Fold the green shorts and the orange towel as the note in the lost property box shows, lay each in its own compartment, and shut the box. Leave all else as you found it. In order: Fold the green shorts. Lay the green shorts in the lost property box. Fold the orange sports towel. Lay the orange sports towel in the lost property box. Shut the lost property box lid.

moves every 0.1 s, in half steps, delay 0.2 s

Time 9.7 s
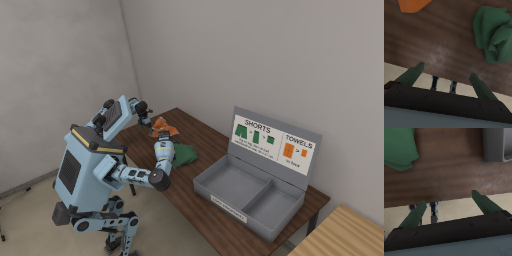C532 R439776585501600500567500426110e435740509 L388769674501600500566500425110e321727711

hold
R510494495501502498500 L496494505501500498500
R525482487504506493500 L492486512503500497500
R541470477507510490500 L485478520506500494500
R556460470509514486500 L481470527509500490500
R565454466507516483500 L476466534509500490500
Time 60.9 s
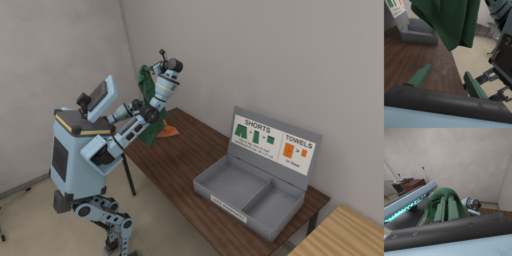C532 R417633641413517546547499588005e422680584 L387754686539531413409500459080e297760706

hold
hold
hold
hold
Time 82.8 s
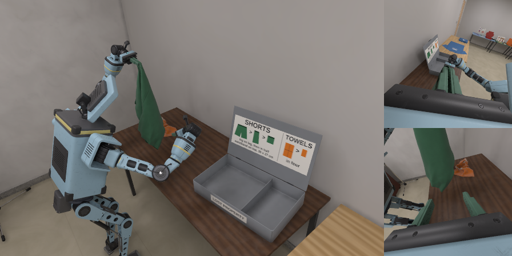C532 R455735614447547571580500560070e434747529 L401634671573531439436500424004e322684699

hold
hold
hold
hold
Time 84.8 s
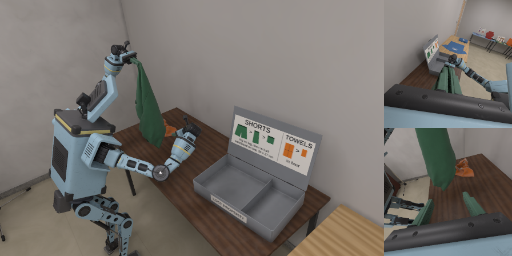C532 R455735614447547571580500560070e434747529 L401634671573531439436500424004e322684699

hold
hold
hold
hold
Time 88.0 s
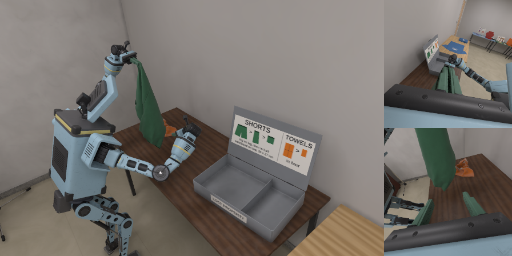C532 R455735614447547571580500560070e434747529 L401634671573531439436500424004e322684699

hold
hold
hold
hold
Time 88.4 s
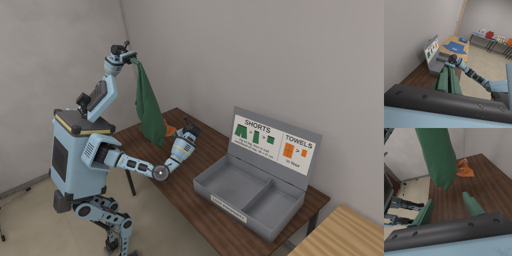C532 R455735614447547571580500560070e434747529 L401634671573531439436500424004e322684699

hold
hold
hold
hold
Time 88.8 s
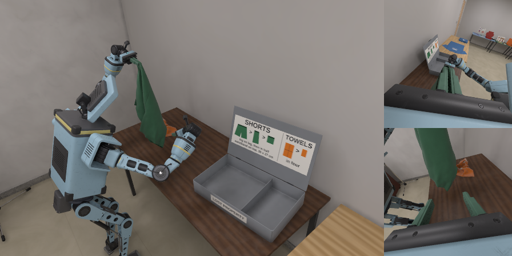C532 R455735614447547571580500560070e434747529 L401634671573531439436500424004e322684699

hold
hold
hold
hold
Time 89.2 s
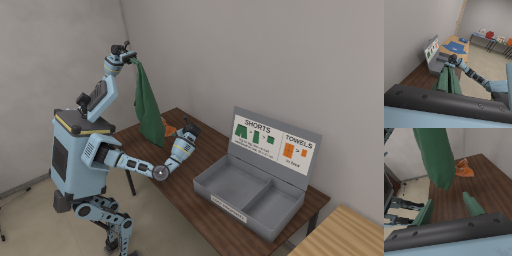C532 R455735614447547571580500560070e434747529 L401634671573531439436500424004e322684699

hold
hold
hold
hold
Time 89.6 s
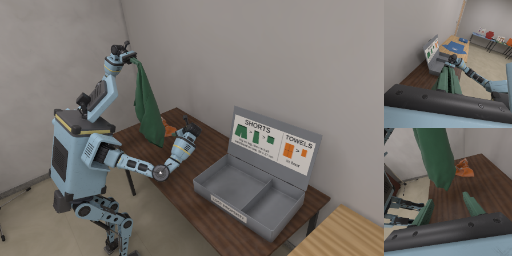C532 R455735614447547571580500560070e434747529 L401634671573531439436500424004e322684699

hold
hold
hold
hold
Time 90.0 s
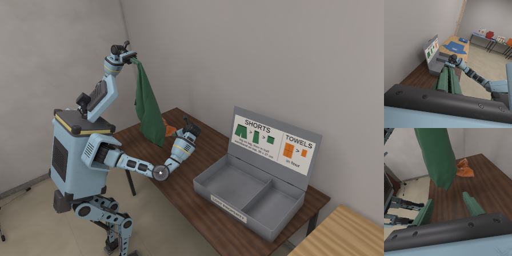C532 R455735614447547571580500560070e434747529 L401634671573531439436500424004e322684699

hold
hold
hold
hold
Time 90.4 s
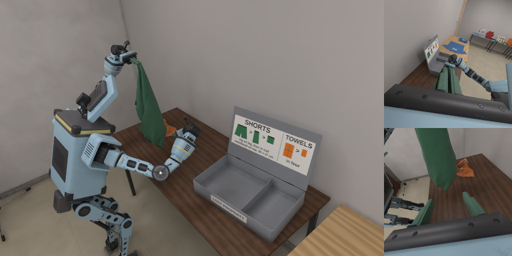C532 R455735614447547571580500560070e434747529 L401634671573531439436500424004e322684699

hold
hold
hold
hold
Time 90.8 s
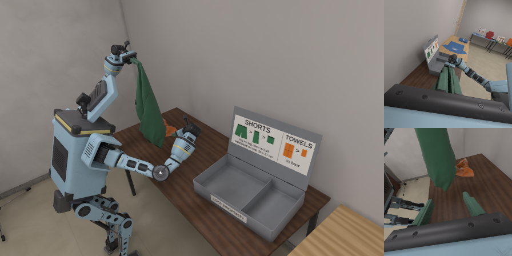C532 R455735614447547571580500560070e434747529 L401634671573531439436500424004e322684699

hold
hold
hold
hold
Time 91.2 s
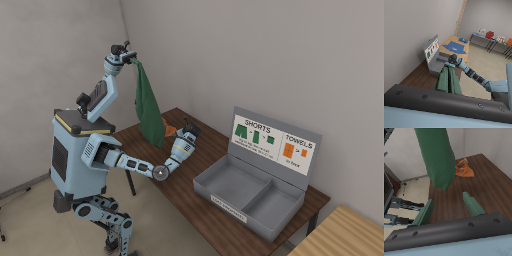C532 R455735614447547571580500560070e434747529 L401634671573531439436500424004e322684699

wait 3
L501500503506498500500
L504502508512494502500
L506504508518490502500e491476495
L509504511523488501500e487474494
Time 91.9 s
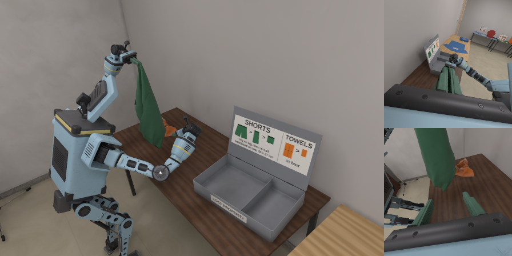C532 R455735614447547571580500560070e434747529 L401634672574534442437503422004e321682698

L508504513525488502500
L508504513525488502500
L508506513525488502500
L508504513527488502500
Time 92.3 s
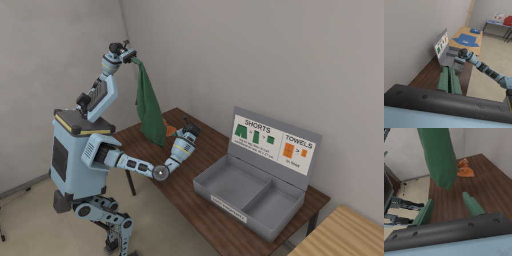C532 R455735614447547571580500560070e434747529 L404636675578544455444517419004e319677696

L508504513527488502500
L508504513525488502500
L508504515524488504500
L508502513524488504500
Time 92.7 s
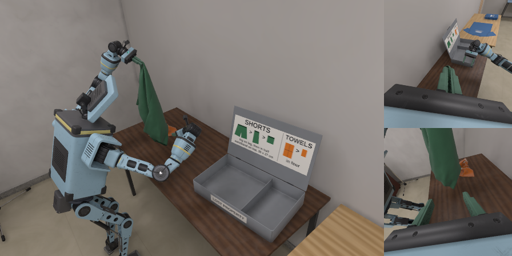C532 R455735614447547571580500560070e434747529 L406637678580553472451532419004e319673694

L506502513525488502500
L506504513527488502500
L508502515527488502500
L508500513525488502500
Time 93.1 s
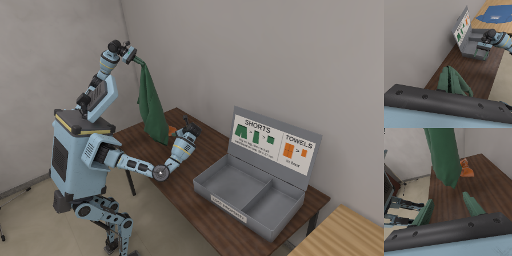C532 R455735614447547571580500560070e434747529 L407638681581558490457546422004e319669691

R500500500 L506502513525488502500
L506502514527488502500
L506500514527488502500
L506500513525488502500
